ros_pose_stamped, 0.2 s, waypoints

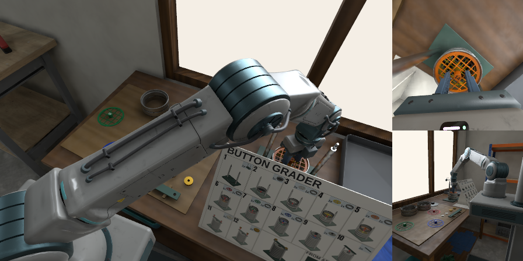R 549 -428 103, 0 0 -100, 60 -80 0, 36. Base. Camera 59 -264 753, 59 21 -78, 35 -94 2
pose: {position: {x: 0.5491, y: -0.4277, z: 0.1027}, orientation: {x: -0.948, y: -0.319, z: -0.001, w: 0.001}}
gripper: {position: 0.0357}
base: {forward: 0.0000, left: 0.0000, turn_left: 0.000}

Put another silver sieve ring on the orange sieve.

pose: {position: {x: 0.5494, y: -0.4275, z: 0.2131}, orientation: {x: -0.947, y: -0.321, z: -0.004, w: -0.001}}
base: {forward: 0.0002, left: 0.0000, turn_left: 0.000}
